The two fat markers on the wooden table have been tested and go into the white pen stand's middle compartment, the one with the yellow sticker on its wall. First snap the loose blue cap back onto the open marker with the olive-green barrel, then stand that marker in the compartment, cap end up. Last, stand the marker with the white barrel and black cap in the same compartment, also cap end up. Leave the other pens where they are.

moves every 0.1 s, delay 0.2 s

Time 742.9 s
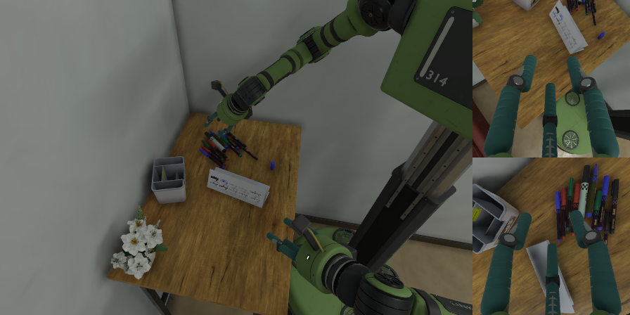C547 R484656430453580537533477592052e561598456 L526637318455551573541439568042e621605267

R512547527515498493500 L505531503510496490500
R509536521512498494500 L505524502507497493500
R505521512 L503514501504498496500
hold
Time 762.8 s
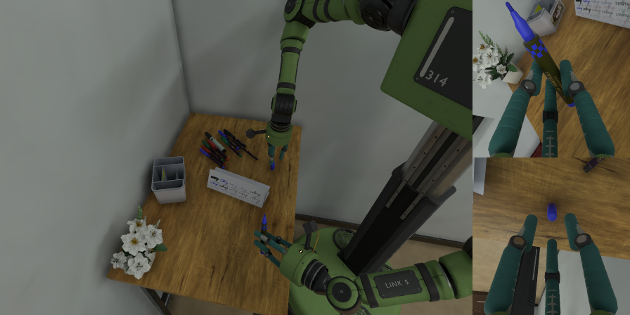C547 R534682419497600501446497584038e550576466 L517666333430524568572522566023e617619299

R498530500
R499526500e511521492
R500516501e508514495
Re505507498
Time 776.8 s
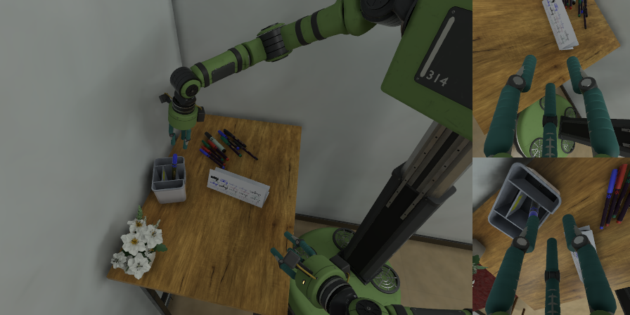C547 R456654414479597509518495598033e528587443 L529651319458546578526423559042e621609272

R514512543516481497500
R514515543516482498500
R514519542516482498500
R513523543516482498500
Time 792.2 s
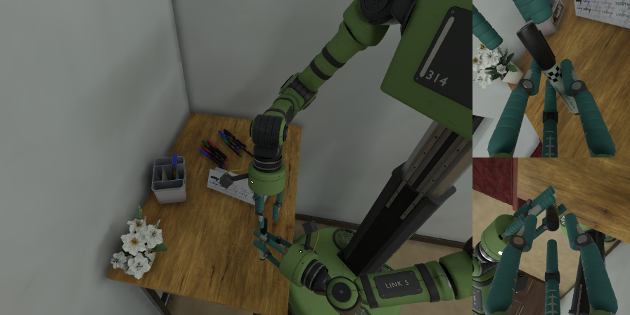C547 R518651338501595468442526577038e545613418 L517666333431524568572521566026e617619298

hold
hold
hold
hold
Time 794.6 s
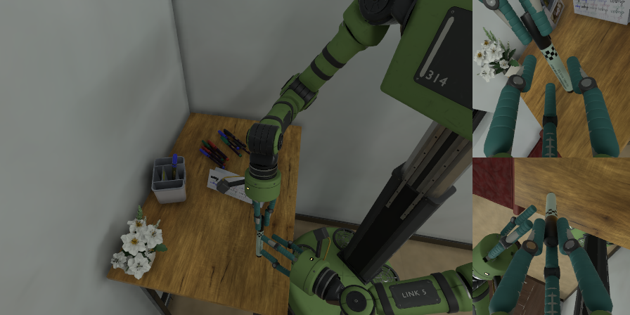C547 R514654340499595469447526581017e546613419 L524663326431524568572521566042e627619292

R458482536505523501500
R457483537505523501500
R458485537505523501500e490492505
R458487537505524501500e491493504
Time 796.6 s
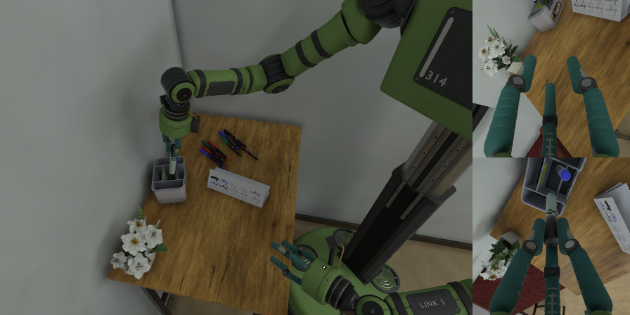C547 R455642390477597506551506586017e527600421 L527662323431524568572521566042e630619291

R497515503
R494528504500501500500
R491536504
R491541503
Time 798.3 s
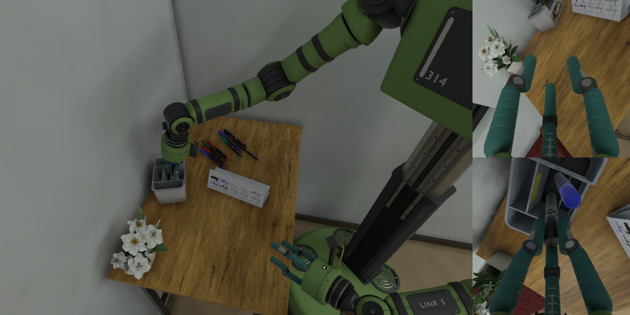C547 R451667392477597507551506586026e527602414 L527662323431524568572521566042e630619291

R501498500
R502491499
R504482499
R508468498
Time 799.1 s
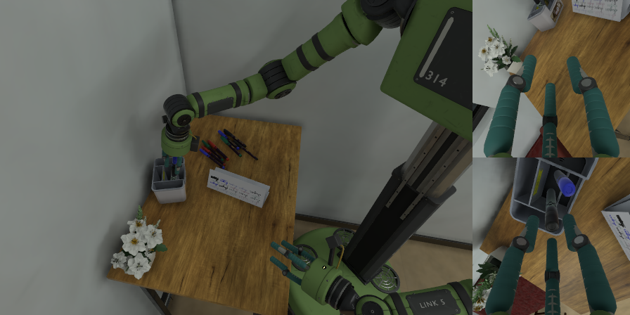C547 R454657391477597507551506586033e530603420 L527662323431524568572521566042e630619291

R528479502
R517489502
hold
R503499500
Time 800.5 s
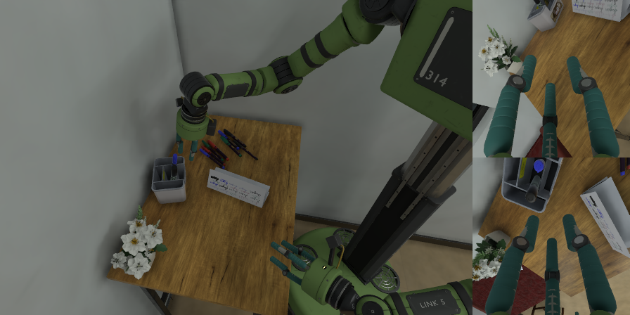C547 R465646392477597507551506586033e535604426 L527662323431524568572521566042e630619291

done
